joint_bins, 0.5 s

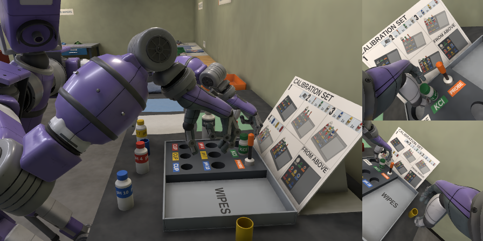R joints 97 59 -34 98 69 -92 17, 562 -323 233, 0 0 -100, 99 17 0, 44, tips 15 17 124, 24 76 125, 6 76 125, -10 40 66. L joints 118 9 -89 50 67 -58 37, 726 14 103, 0 -2 -100, -99 17 -1, 45, tips 15 -17 125, 24 -76 126, 7 -76 125, -10 -40 66. Torso joints 384. Base. Camera 493 -816 480, 3 93 -36, 100 -4 -3

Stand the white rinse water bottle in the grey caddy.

128 128 128 128 128 128 128 116 128 128 128 128 128 128 128 128 128 128 128 128 142 127 138 126 135 111 120 118 128 128 128 128 128 128 128 128 128 128 128 128 128 128 128 128
